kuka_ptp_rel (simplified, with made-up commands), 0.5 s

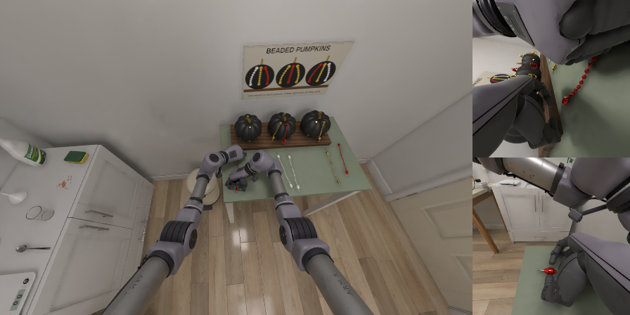R joints 36 -6 39 -146 88 116, 485 2 817, -48 5 -88, 28 95 -10, 11, tips 16 28 108, 22 63 108, 5 44 74, -11 40 66, -27 37 59. L joints 34 -8 38 -123 37 51, 688 0 848, 68 -2 -73, -12 98 -15, 11, tips 15 -28 108, 22 -64 110, 5 -43 74, -11 -40 66, -27 -38 59. Torso joints 575. Base. Head 0 60. Camera 227 0 1592, 50 0 -87, 0 -100 0

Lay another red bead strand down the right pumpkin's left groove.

R: PTP_REL {A1 -0.23, A2 -0.05, A3 0.49, A4 -0.23, A5 0.12, A6 0.11}
R: GRIP(6.5)
R: SET_thumb({thumb_x 0.0, thumb_y 1.3, thumb_z 0.4})
R: SET_index({index_x -0.4, index_y -1.3, index_z 1.2})
R: SET_middle({middle_x 0.0, middle_y 0.1, middle_z -3.7})
R: SET_ring({ring_x 0.0, ring_y 0.6, ring_z -4.0})
R: SET_little({little_x 0.0, little_y 0.4, little_z -3.2})
L: PTP_REL {A1 -0.08, A2 -0.01, A3 0.12, A4 -0.07, A5 0.03, A6 0.08}
L: GRIP(11.3)
